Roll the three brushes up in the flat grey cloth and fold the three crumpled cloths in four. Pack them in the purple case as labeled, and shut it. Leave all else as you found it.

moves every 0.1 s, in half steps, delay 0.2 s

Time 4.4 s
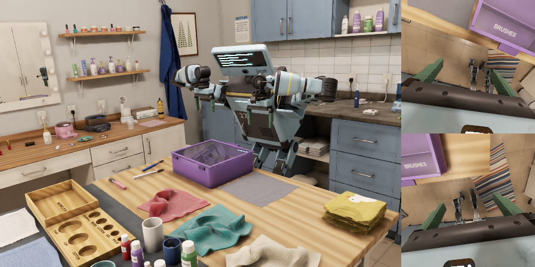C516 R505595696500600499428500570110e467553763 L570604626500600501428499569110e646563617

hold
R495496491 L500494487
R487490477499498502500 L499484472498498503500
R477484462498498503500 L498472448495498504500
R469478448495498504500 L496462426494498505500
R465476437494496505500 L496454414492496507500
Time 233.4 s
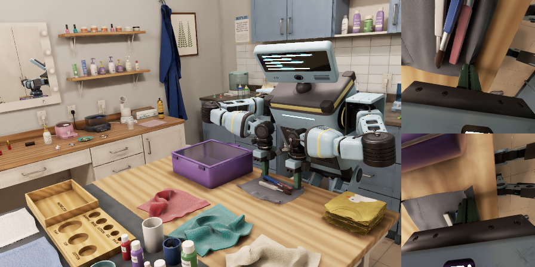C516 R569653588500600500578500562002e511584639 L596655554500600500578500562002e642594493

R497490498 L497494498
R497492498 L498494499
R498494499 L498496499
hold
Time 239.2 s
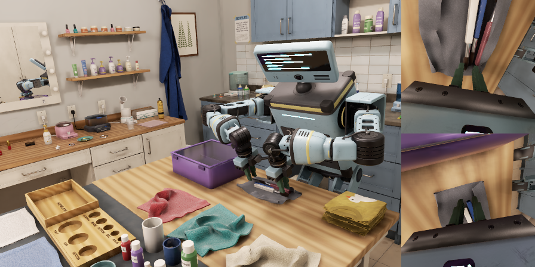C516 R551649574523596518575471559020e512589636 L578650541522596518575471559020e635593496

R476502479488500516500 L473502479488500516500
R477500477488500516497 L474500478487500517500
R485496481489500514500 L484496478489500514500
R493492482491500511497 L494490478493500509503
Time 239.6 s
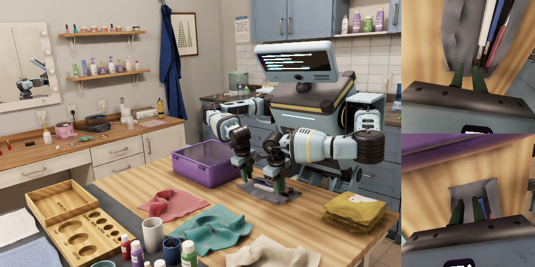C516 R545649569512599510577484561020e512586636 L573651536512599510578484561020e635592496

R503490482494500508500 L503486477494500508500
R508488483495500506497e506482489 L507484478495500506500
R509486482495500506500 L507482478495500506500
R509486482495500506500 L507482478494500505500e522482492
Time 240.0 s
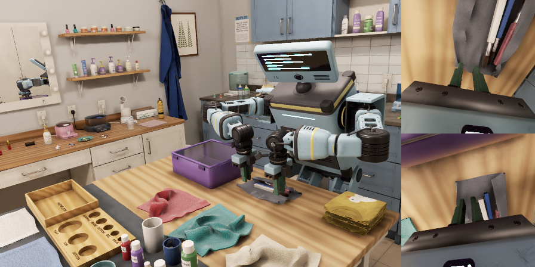C516 R545647565505600505578493562011e513584635 L572648532505600505578494562023e638591494

R512490481495500504500 L507484478495500504500
R513492483495500504497 L508486476498500503503
R516496482496500505500 L508488476
R517498481 L508488473499500502503
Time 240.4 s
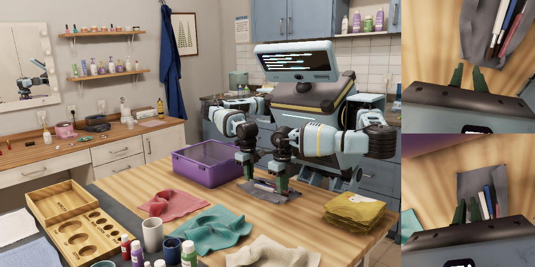C516 R547645561501600501578499562006e515581632 L573645527501600501578499562023e642588493

R517500481498500503500 L508488473
R520502480498500503494 L508490473
R520504480498500503500 L508492473
R520504480 L508492473500500500503
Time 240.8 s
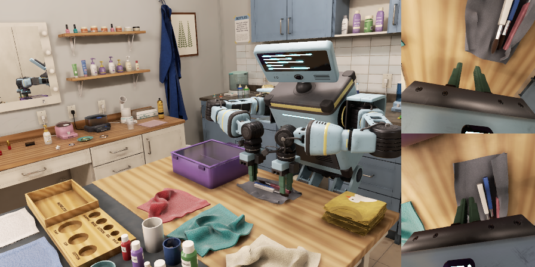C516 R550644557498600499578502562000e517581627 L575642521500600500579500562028e646587491

R515502484499500502500 L506494479
R511502489 L504494485
R506502495499500502500
hold
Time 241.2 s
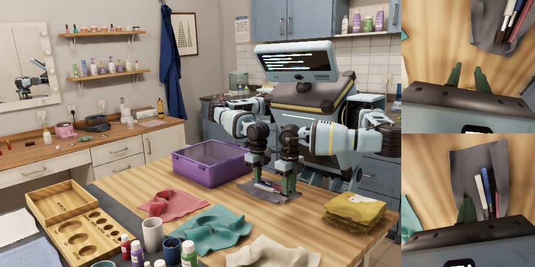C516 R555645553496600498578504562000e520581622 L577640516500600500579500562031e650586490

hold
hold
hold
R505504496502500497500 L505500496
R512510491505500494500 L508500493
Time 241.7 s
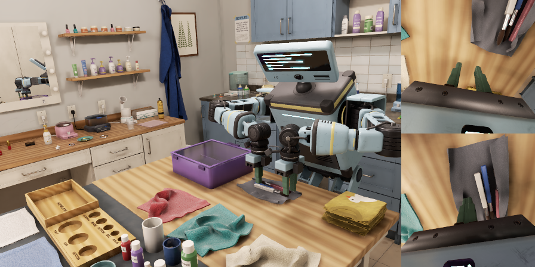C516 R555645553496600498578505562000e520581622 L577640515500600500579500562031e650586490

R521518486506498489500 L511500489
R522524484507498488500 L515500487
R518530486507498491500 L520500487
R512532491 L519500489
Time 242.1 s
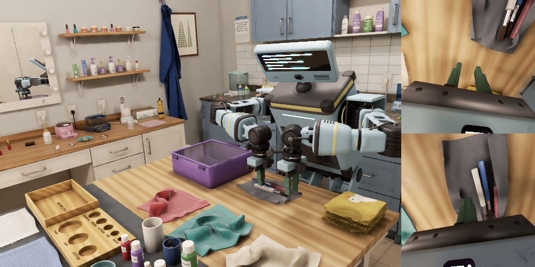C516 R558648551502600501578498563000e522583620 L579640514500600500579500562031e652586490

R507528498 L516500492
R503522500 L512500494
R500512500
hold
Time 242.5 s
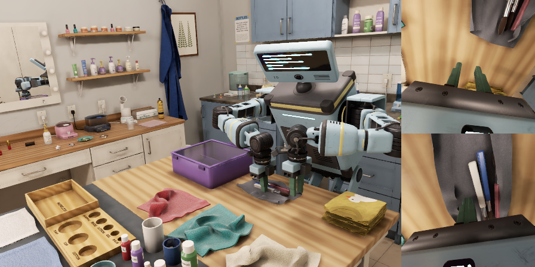C516 R560654550505600504577494563000e524588616 L582640512500600500579500562031e656586489

R500500500
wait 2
R500502500
R500504500
R500504500
R500504500
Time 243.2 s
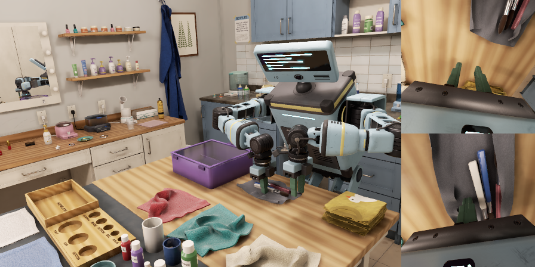C516 R560655549505600504577494563000e524589616 L583640511500600500579500562031e657586489

R500506500
R500506500
R500506500
hold
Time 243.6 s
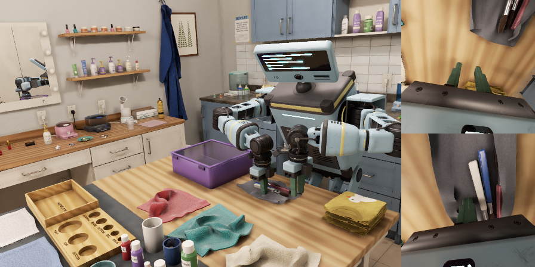C516 R560656549504600503577494563000e524589616 L583640511500600500579500562031e657586489

hold
R502504501501500498510
R503504502501500498508
R505504504500500500514
R505504506
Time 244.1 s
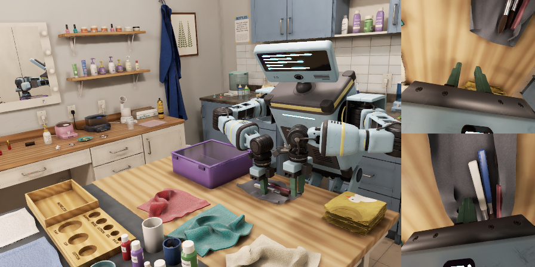C516 R561656550505600504577494563006e524590616 L583640511500600500579500562031e657586489

R507504508500500500511
R506504505
R506504505501500498507
R507504508
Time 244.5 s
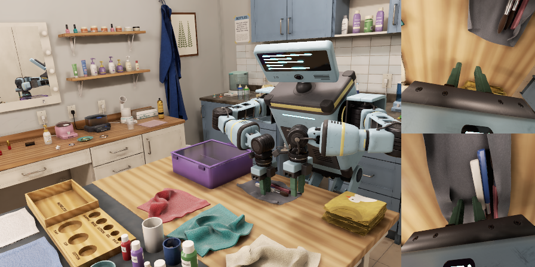C516 R562656550504600503577495563021e524589617 L583640511500600500579500562031e657586489

R505504506
hold
hold
hold
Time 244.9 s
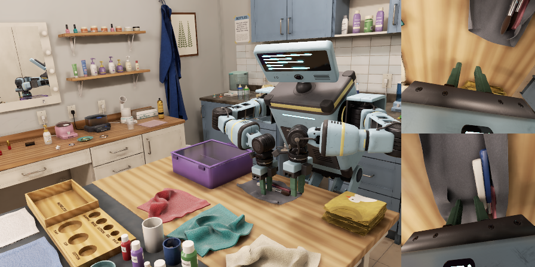C516 R563656551505600503577494563028e524589617 L583640511500600500579500562031e657586489

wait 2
R498494499500500500500
R497486498500500500510
R498470499498498503500
R499460502498498506515
R499460507498498506500 L502500501
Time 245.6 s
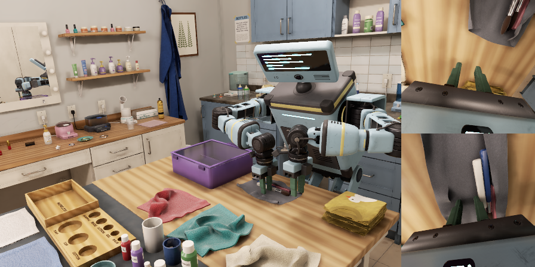C516 R563655551505600503577494563033e524589617 L583640511500600500579500562031e657586489

R499466514496498505516
R499474524
R499482534499500502519
R498490542
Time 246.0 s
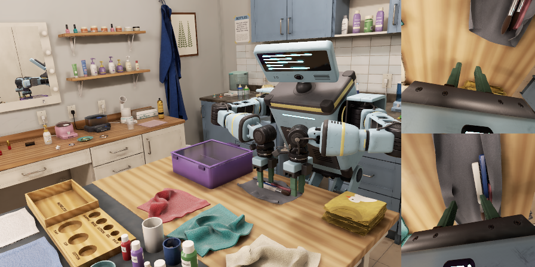C516 R562646553500600500576500565064e522582620 L583640511500600500579500562031e657586489

R500494543500500500513
R505498542
R511502539
R515512529
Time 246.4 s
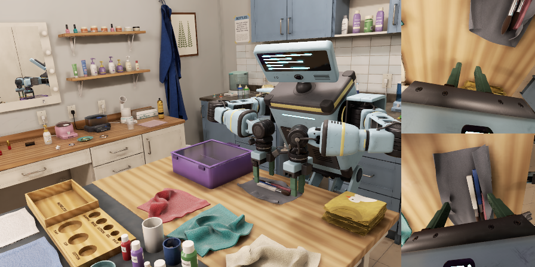C516 R562644561500600500576500565091e519581624 L583640511500600500579500562031e657586489

R518524522
R511536511
R505542504
R498536499
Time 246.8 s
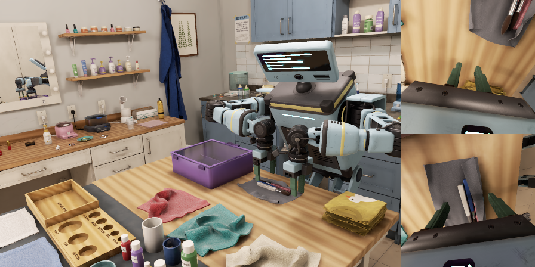C516 R566647568500600500576500565091e517584627 L583640511500600500579500562031e657586489

R498526499
R498514499
hold
hold
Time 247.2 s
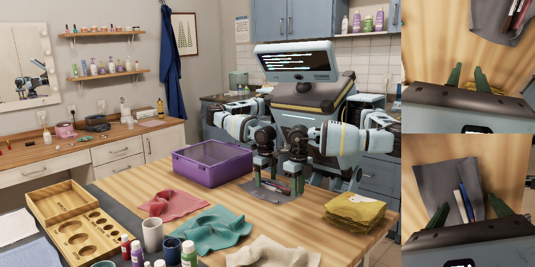C516 R566654568500600500576500565091e517587627 L583640511500600500579500562031e657586489

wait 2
R498500499
R497500498
R494502495
R493504492
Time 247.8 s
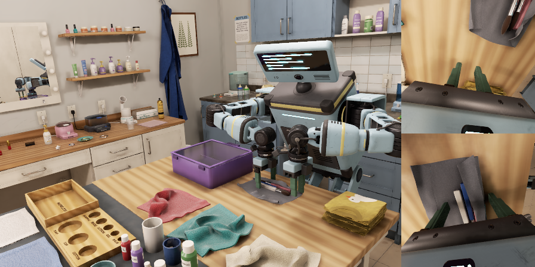C516 R565654568500600500576500565091e517587627 L583640511500600500579500562031e657586489

R492502491
R492500494
R492496494e501490498
R492494494
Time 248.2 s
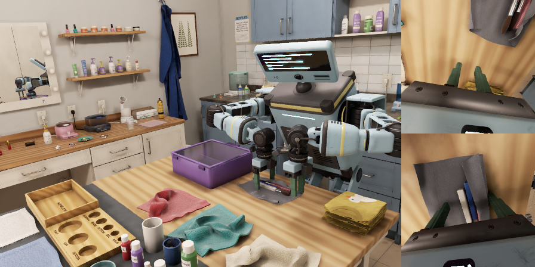C516 R564655566500600500576500565091e517587627 L583640511500600500579500562031e657586489

R495492494
R495492494
R494492495
R494492495
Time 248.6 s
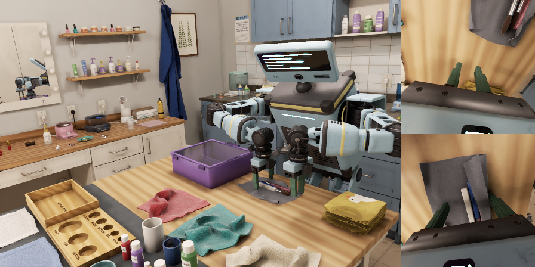C516 R562653565500600500576500565091e517586626 L583640511500600500579500562031e657586489

R494490495
R495490496
R495492496
R494492495
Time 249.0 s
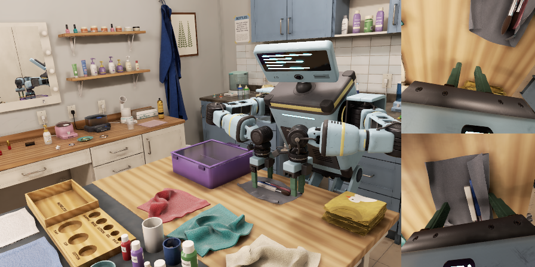C516 R561652564500600500576500565091e517585627 L583640511500600500579500562031e657586489

R494490495
R494492495
R495494496
R498494496
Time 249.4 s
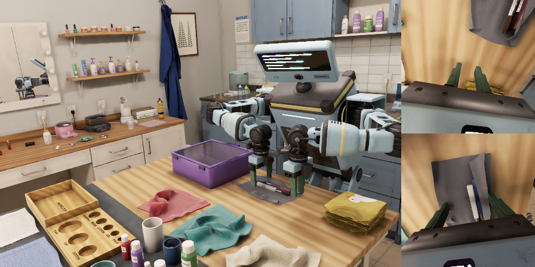C516 R560650563500600500576500565091e517584627 L583640511500600500579500562031e657586489

hold
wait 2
R497500500
R494502498
R492502494
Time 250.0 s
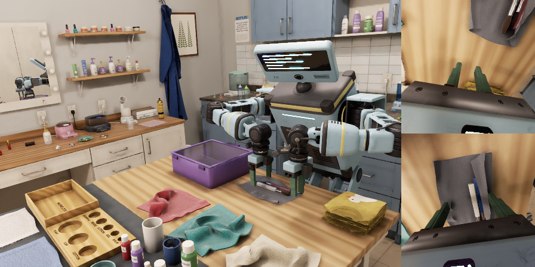C516 R559649562500600500576500565091e517583627 L583640511500600500579500562031e657586489

R491502493
R491502493
R491502493
R492504491
